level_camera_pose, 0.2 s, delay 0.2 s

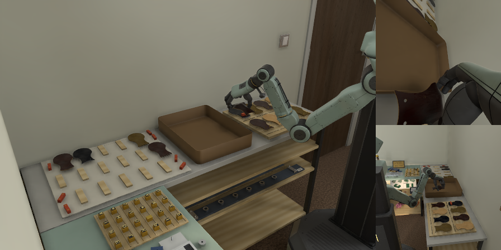R 265 718 1628, 9 89 44, -99 2 17, 82, tips 19 5 148, 31 106 150, 8 106 150, -13 49 78. Base. Camera 879, -1 45 89, 100 2 0
R566679657509589544401502517082t500500500i500500500m500500500r500500500 B500500500

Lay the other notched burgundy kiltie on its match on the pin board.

R566679657510589544401502517080t500502500i500499500 B424500501
